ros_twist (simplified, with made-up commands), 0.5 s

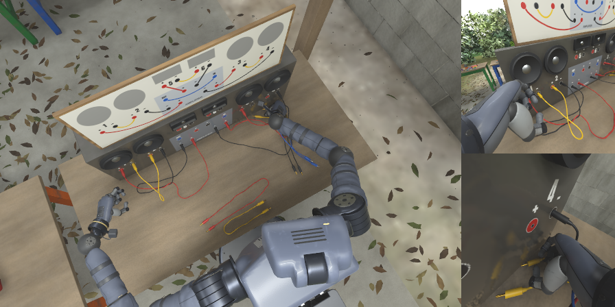R 642 -350 19, 37 15 -92, 39 -92 0, 12, tips 17 28 107, 17 66 108, 6 44 74, -10 40 66, -21 39 59. L 507 418 205, 15 -57 -81, -93 19 -31, 12, tips 17 -28 106, 17 -66 108, 7 -44 74, -10 -40 66, -21 -39 60. Base. Camera 171 118 1355, 25 -13 -96, -47 -88 0

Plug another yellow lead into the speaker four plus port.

right_twist: {linear: {x: 0.007, y: -0.006, z: -0.038}, angular: {x: 0.00, y: 0.00, z: 0.00}}
right_gripper: {position: 0.012}
right_thumb: {thumb_x: 0.000, thumb_y: 0.000, thumb_z: 0.000}
right_index: {index_x: 0.000, index_y: 0.000, index_z: 0.000}
right_middle: {middle_x: 0.000, middle_y: 0.000, middle_z: 0.000}
right_ring: {ring_x: 0.000, ring_y: 0.000, ring_z: 0.000}
right_little: {little_x: 0.000, little_y: 0.000, little_z: 0.000}
left_twist: {linear: {x: 0.000, y: 0.000, z: 0.000}, angular: {x: 0.00, y: 0.00, z: 0.00}}
left_gripper: {position: 0.011}
left_thumb: {thumb_x: 0.000, thumb_y: 0.000, thumb_z: 0.000}
left_index: {index_x: 0.000, index_y: 0.000, index_z: 0.000}
left_middle: {middle_x: 0.000, middle_y: 0.000, middle_z: 0.000}
left_ring: {ring_x: 0.000, ring_y: 0.000, ring_z: 0.000}
left_little: {little_x: 0.000, little_y: 0.000, little_z: 0.000}
cmd_vel: {linear: {x: 0.000, y: 0.000}, angular: {z: 0.000}}
